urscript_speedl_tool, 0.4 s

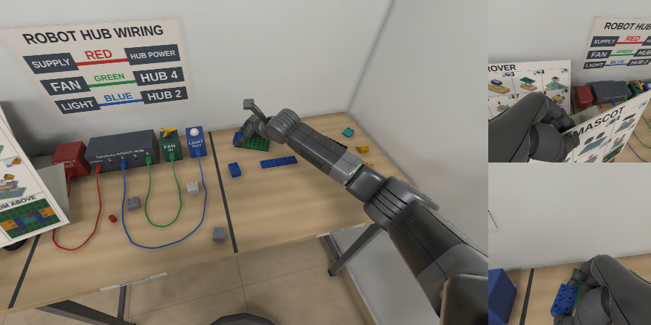R -10 503 578, -62 78 10, 17 1 99, 27, tips 15 17 124, 15 74 125, 7 45 63, -10 43 56, -22 42 51. L -636 220 244, 65 76 -2, 30 -29 -91, 0, tips 16 -41 124, 21 -53 126, 5 -51 124, -12 -48 121, -28 -50 110. Base. Head -9 45. Camera 572, 1 74 67, 100 -1 0

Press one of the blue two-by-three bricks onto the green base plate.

speedl(in_tool([-0.059, 0.118, 0.031, -0.03, 0.00, 0.02]), a=5) # right
rq_move(223) # right
set_thumb([0.000, 0.000, 0.000]) # right
set_index([0.000, 0.000, 0.000]) # right
set_middle([0.000, 0.000, 0.000]) # right
set_ring([0.000, 0.000, 0.000]) # right
set_little([0.000, 0.000, 0.000]) # right
speedl(in_tool([0.000, 0.000, 0.000, 0.00, 0.00, 0.00]), a=5) # left
rq_move(255) # left
set_thumb([0.000, 0.000, 0.000]) # left
set_index([0.000, 0.000, 0.000]) # left
set_middle([0.000, 0.000, 0.000]) # left
set_ring([0.000, 0.000, 0.000]) # left
set_little([0.000, 0.000, 0.000]) # left
set_base([0.000, 0.000, 0.000])
set_head([0.00, 0.00])
